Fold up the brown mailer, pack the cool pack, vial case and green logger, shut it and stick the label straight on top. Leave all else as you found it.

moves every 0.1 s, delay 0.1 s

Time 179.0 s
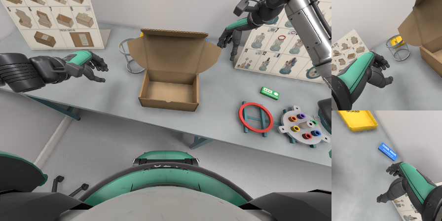C565 R568584362504598483476518595085t515496625i521597625m504597625r487597622l472598606e606556273 L441583326519595524494525403030t515475624i521431625m504430625r488430621l472428609e374517232 E500554

R478504546510501500500
R479504546510501500500
R479504547510500500500
R478504547511500500500
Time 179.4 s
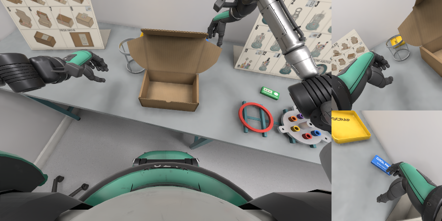C565 R559585382504600495476506597085t515496625i521597625m504597625r487597622l472598606e593555285 L441583326519595524494525403030t515475624i521431625m504430625r488430621l472428609e374517232 E500554

R478504546511501500500
R479503545510501500500
R486502531507500500500
R495501513
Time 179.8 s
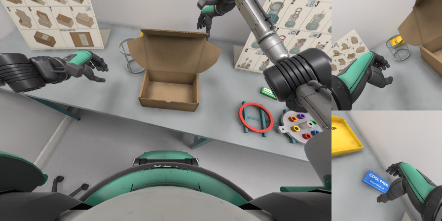C565 R549587402504600507476494597085t515496625i521597625m504597625r487598622l472598606e575550294 L441583326519595524494525403030t515475624i521431625m504430625r488430621l472428609e374517232 E500554

hold
hold
hold
hold
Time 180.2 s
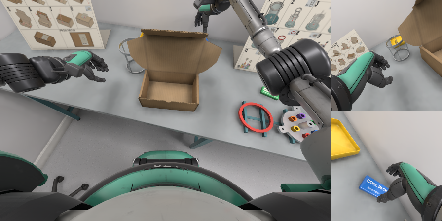C565 R548587406504599510476491597085t515496625i521597625m504597625r487598622l472598606e572548296 L441583326519595524494525403030t515475624i521431625m504430625r488430621l472428609e374517232 E500554

hold
hold
hold
R500514499
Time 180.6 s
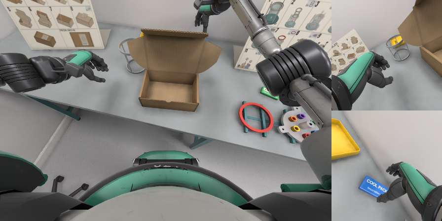C565 R548587406504599511476491597085t515496625i521597625m504597625r487598622l472598606e572548296 L441583326519595524494525403030t515475624i521431625m504430625r488430621l472428609e374517232 E500554

R500528498501501500500
R500533498
R501529499
R501524500
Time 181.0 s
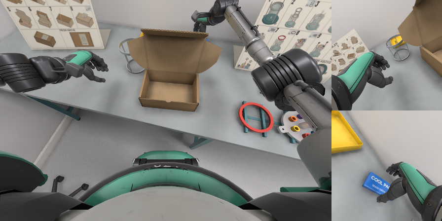C565 R548598405504599511477490597085t515496625i521597625m504597625r487598622l472598606e572552294 L441583326519595524494525403030t515475624i521431625m504430625r488430621l472428609e374517232 E500554

R501518501
R500510501
R500503500
hold
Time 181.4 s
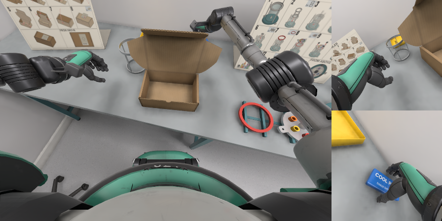C565 R548604406504599511477490597086t514496625i521597625m504597625r487598622l472598606e569554295 L441583326519595524494525403030t515475624i521431625m504430625r488430621l472428609e374517232 E500554

Rt501501499
Ri500497500m500497500r500498500l500498501
Rt501504500i500495500m500495500r500496500l500496502
Rt501507500
Rt501508501i500495500m500495500r500496500l500496502
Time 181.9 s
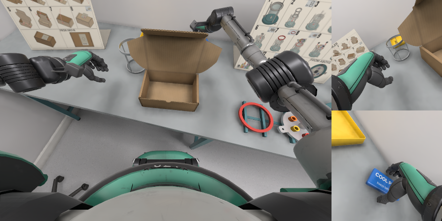C565 R548604406504599511477490597082t514496624i521593625m504593625r487595622l472595607e569554295 L441583326519595524494525403030t515475624i521431625m504430625r488430621l472428609e374517232 E500554

Ri500495500m500495500r500496500l500496502
Rt500507500i500495500m500495500r500496500l500496501
Rt500506500i500495500m500495500r500496500l500496501
Ri500495500m500495500r500496500l500496500
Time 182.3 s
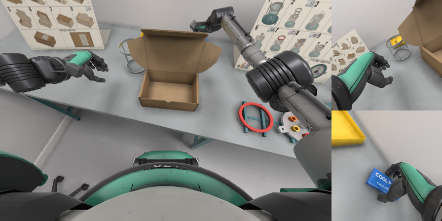C565 R548604406504599511477490597070t515502624i521587625m504587625r487590622l473588609e569554295 L441583326519595524494525403030t515475624i521431625m504430625r488430621l472428609e374517232 E500554

Rt500506500i500495500m500495500r500495500l499499499
Rt500506500i500495500m500495500r500495500l499501499
Rt501506500i500495500m500495500r500495500l499503498
Rt501506500i500495500m500495500r500495500l499503498
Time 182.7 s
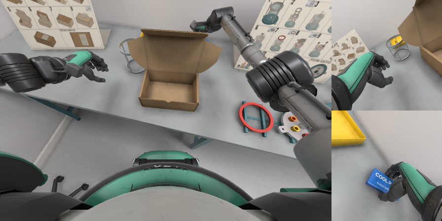C565 R548604406504599511477490597058t514508624i521580625m504581625r487584622l474582611e569554295 L441583326519595524494525403030t515475624i521431625m504430625r488430621l472428609e374517232 E500554

Rt501506501i500495500m500495500r500495500l499503498
Rt501502501i500499500m500499500r500494500l499508498
Rt501509500i500497499m500499499r500493500
Rt501516499i500494499m500497499
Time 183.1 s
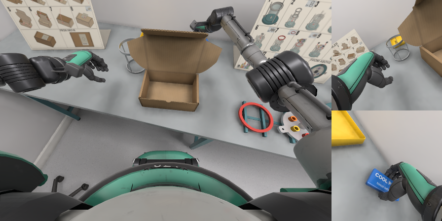C565 R548604406504599511477490597056t515508625i521579626m504579626r487579622l473586610e569554295 L441583326519595524494525403030t515475624i521431625m504430625r488430621l472428609e374517232 E500554

Rt501521498i500491499m500495499r500498499l500502499
Rt501520498r500497499
Ri500491499m500495499
Rr500498500l500498501
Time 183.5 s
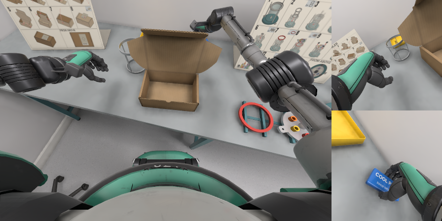C565 R548604406504599511477490597054t515510624i521578625m504579625r487578622l473590609e569554295 L441583326519595524494525403030t515475624i521431625m504430625r488430621l472428609e374517232 E500554

Rt500519498
R500499500
R500490500l500501500
R500479499
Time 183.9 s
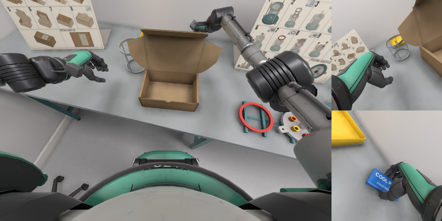C565 R548603405504599511477490597053t515510624i521578625m504579625r487579622l473588610e570554294 L441583326519595524494525403030t515475624i521431625m504430625r488430621l472428609e374517232 E500554

R500471499e510491501
R499470498e508490502
R500471499e506491502
R499475499e505492502
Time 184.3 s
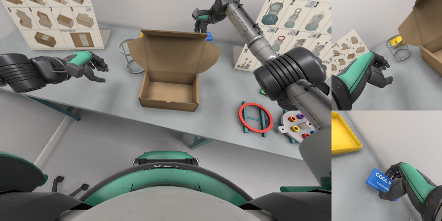C565 R548593405504599512477490597053t515510624i521578625m504579625r487579622l473588609e573551295 L441583326519595524494525403030t515475624i521431625m504430625r488430621l472428609e374517232 E500554

R500484499e503495502
hold
R500499500
hold
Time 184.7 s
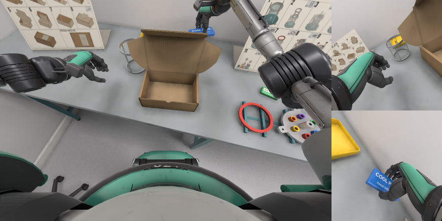C565 R548587405504599511477490597053t515510624i521578625m504579625r487579622l473588609e574549295 L441583326519595524494525403030t515475624i521431625m504430625r488430621l472428609e374517232 E500554

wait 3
R500499499
hold
R501499499
hold
